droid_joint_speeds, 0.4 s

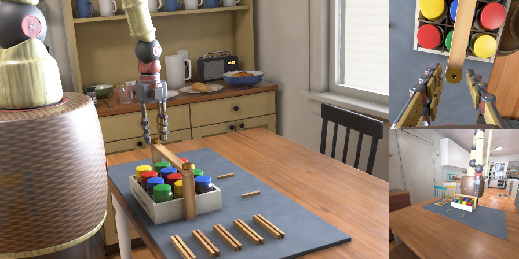R joints -38 15 47 103 2 15 103, 360 259 186, -1 0 -100, -92 -39 1, 40. Torso joints 395. Camera 224 -1235 608, 17 95 -26, 98 -20 -7

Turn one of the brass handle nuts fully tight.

[-0.01, -0.16, -0.07, 0.11, -0.06, 0.11, 0.07, 0.55, 0.000]
